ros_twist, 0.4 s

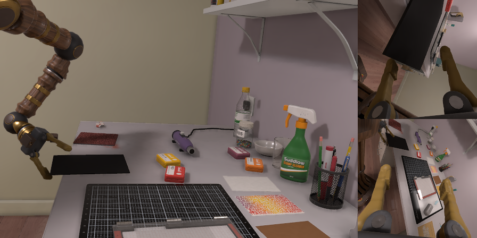R 377 -102 388, -9 91 -40, 89 26 38, 100. L 88 395 8, 92 -1 -40, 37 38 85, 88. Camera 918 -314 392, -50 84 -21, 85 52 8

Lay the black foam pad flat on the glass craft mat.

right_twist: {linear: {x: 0.000, y: 0.000, z: 0.000}, angular: {x: 0.00, y: 0.00, z: 0.00}}
right_gripper: {position: 0.100}
left_twist: {linear: {x: 0.002, y: 0.003, z: 0.002}, angular: {x: 0.04, y: -0.03, z: -0.01}}
left_gripper: {position: 0.010}
